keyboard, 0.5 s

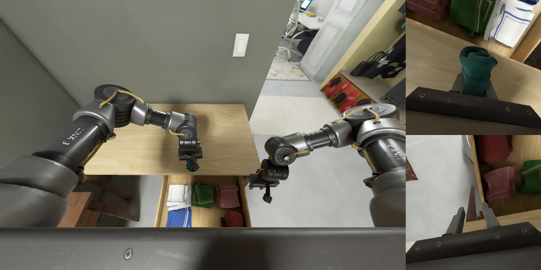R 257 672 203, 0 100 0, -100 0 0, 40. L -60 662 338, -1 100 9, -99 0 -12, 30. Base. Head 0 52. Camera 1503, 0 79 61, 100 0 0

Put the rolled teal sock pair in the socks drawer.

L> d14 s68 e1 x1
